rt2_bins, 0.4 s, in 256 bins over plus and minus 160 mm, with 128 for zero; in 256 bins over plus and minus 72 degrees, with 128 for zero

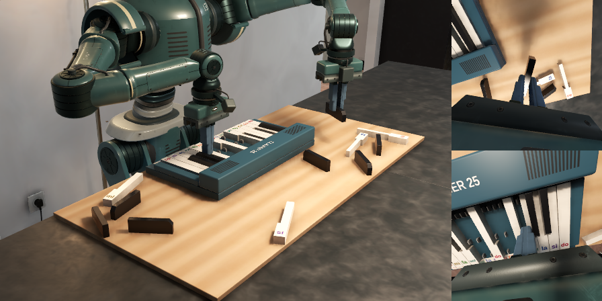R 340 -196 67, -1 0 -100, -1 -100 0, 0. L 499 145 118, -1 1 -100, 53 85 1, 11. Base. Camera 1138 -1120 587, -57 72 -40, 78 62 -1

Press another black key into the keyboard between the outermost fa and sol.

0 129 106 147 128 128 124 255 106 108 128 128 127 76 255 128 128 128
